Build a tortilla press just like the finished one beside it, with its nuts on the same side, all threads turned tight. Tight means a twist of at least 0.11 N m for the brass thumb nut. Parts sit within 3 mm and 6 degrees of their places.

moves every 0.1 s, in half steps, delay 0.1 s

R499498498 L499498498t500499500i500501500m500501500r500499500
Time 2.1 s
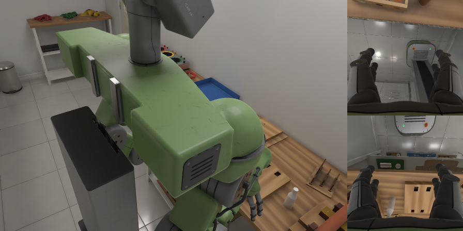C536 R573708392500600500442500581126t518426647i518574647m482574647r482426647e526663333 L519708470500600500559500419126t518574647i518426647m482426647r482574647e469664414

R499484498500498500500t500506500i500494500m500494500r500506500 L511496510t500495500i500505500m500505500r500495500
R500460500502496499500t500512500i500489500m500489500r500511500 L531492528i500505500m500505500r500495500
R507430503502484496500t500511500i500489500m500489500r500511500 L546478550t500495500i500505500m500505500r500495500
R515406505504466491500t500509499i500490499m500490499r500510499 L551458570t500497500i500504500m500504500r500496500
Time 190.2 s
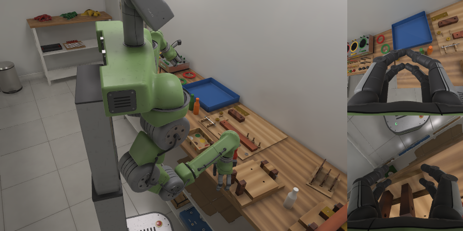C536 R562731434500600500495500600068t518458647i518542646m482542647r482458646e500684391 L510653588549571551538535414000t518509645i518496646m482493646r482506646e473670510

hold
hold
hold
hold
R492498502502508499500
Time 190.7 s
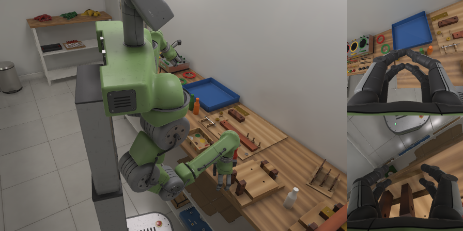C536 R562731434500600500496500600068t518458647i518542646m482542647r482458646e500684391 L510653588549571551538535414000t518509645i518496646m482493646r482506646e473670510

R486498508502514499500
R487500513500518500500
R491500517500520500500
R496500516500520500500
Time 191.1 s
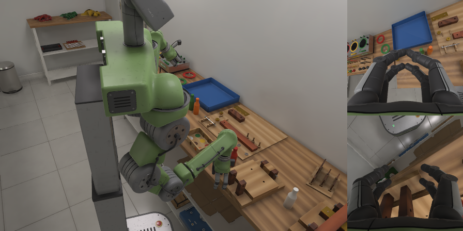C536 R560731437501600500508500600068t518458647i518542646m482542647r482458646e499684391 L510653588549571551538535414000t518509645i518496646m482493646r482506646e473670510

R499498517501520502500
R500498519501520502500
R499500517500520500500
R502500515502518499500
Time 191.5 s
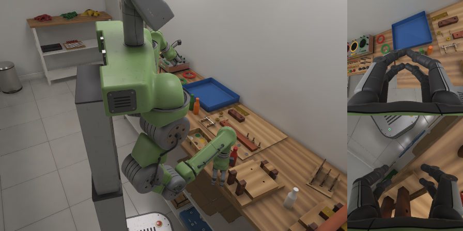C536 R560731441500600500523500597068t518458647i518542646m482542647r482458646e502685393 L510653588549571551538535414000t518509645i518496646m482493646r482506646e473670510

R503498512502516499500
R502498508500510500500
Lm500504498
hold
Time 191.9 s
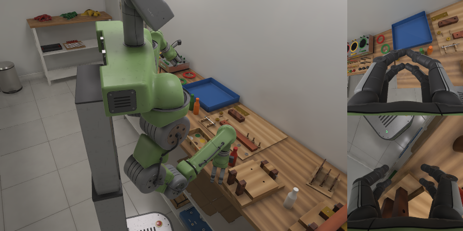C536 R560731443500600500530500595068t518458647i518542646m482542647r482458646e503685394 L510653588549571551538535414000t518509645i518496646m482494646r482506646e473670510

R498498497
hold
hold
hold
R499478498
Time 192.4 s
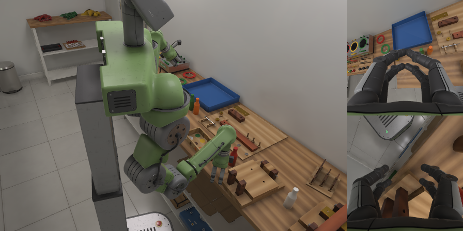C536 R560731443500600500530500595068t518458647i518542646m482542647r482458646e503685394 L510653588549571551538535414000t518509645i518496646m482494646r482506646e473670510

R499456498
R499444498
R499440498t500497499i500503500m500503499r500497500
R501436497t500492499i500509500m500509499r500491500
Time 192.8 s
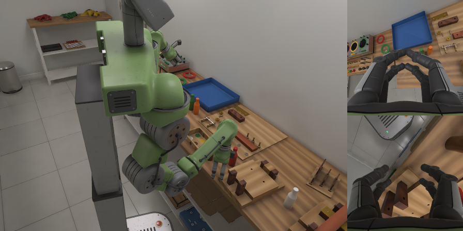C536 R560718443500600500530499595071t518456646i518543646m482543647r482457646e504681395 L510653588549571551538535414000t518509645i518496646m482494646r482506646e473670510

R509436499500496500500t500487500i500514500m500514500r500486500
R546446503500484500500t500484500i500517500m500516500r500484500
R584458508500470500500i500512500
R611472511500460500500t500494500
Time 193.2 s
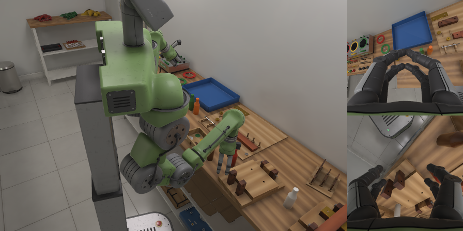C536 R570709444500600500519500598102t518441646i518559647m482558647r482442647e512672400 L510653587549571551538535414000t518509645i518496646m482494646r482506646e473670510

R624486512500456500500
R627496513501456497500r500499500
R627502513501454497500m500501500
R627508513501454497500
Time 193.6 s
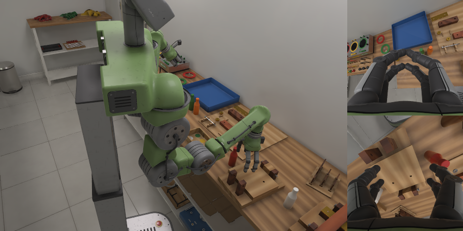C536 R600708448499600500482500598106t518439647i518561647m482561647r482439647e533665410 L511653588549571551538535414000t518509645i518496646m482494646r482506646e473670510

R622514513502456496500
R607524511502462496500
R585532510502470496500
R554532505502480496500
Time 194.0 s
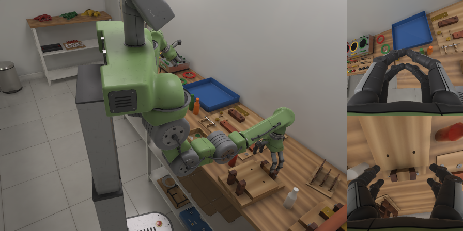C536 R619712450498600500459499591106t518439647i518561647m482561647r482439647e551659416 L511653588549571551538535414000t518509645i518496646m482494646r482506646e473670510

R527528502502490496500
R509518499501496497500
Lm500503498
R497500499501500497500
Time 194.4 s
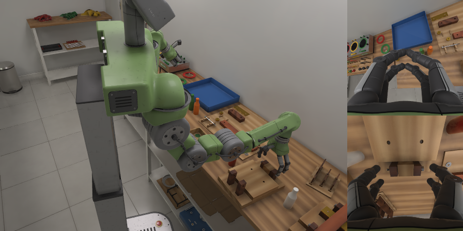C536 R623716450499600500455500589106t518439647i518561647m482561647r482439647e554658417 L510653588549571551538535414000t518509645i518496646m482494646r482506646e473670510

R499500498
Lm500503499
hold
hold
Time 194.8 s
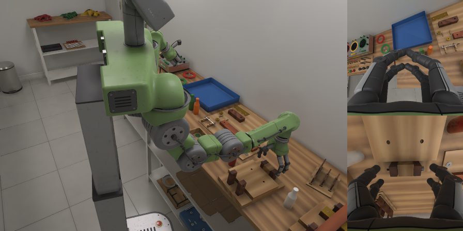C536 R623716451500600500455500589106t518439647i518561647m482561647r482439647e554659417 L510653588549571551538535414000t518509645i518496646m482493646r482506646e473670510

hold
R499510498
R499520498
R499524498498500501500
R499522498
